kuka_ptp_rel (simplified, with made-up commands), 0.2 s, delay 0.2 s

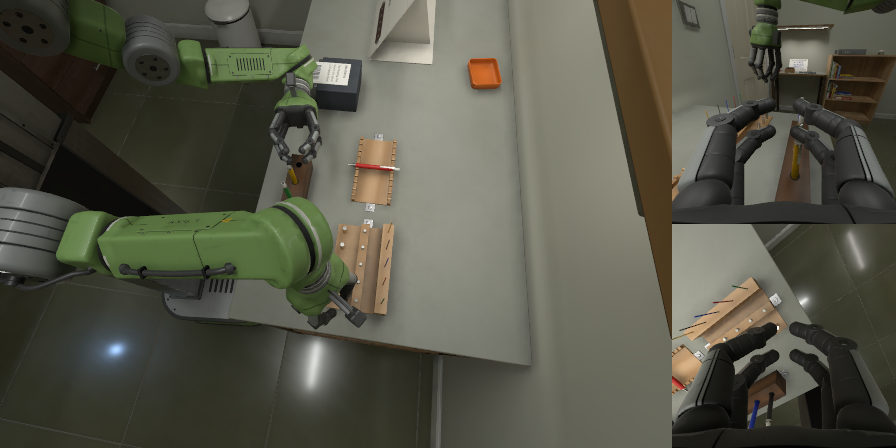R joints 0 -23 94 31 136 117 -92, 519 -218 163, 11 -8 -99, -62 -79 -1, 12, tips 18 -15 146, 18 14 147, -18 14 147, -18 -14 147. L joints 22 -19 54 39 136 -135 32, 428 78 163, 9 -100 1, -100 -9 -2, 18, tips 18 17 146, 18 -17 146, -18 -17 147, -18 15 146. Torso joints 773. Base. Camera 561 -296 716, -7 37 -93, 100 6 -5

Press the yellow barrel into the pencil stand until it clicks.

R: PTP_REL {A1 -0.04, A2 -0.21, A3 0.11, A4 0.13, A5 -0.01, A6 -0.02, A7 0.05}
R: GRIP(12.6)
L: PTP_REL {A1 -1.47, A2 3.89, A3 -0.50, A4 -0.39, A5 -4.28, A6 3.46, A7 -0.03}
L: GRIP(18.0)
L: SET_ring({ring_x 0.0, ring_y 1.0, ring_z 0.3})
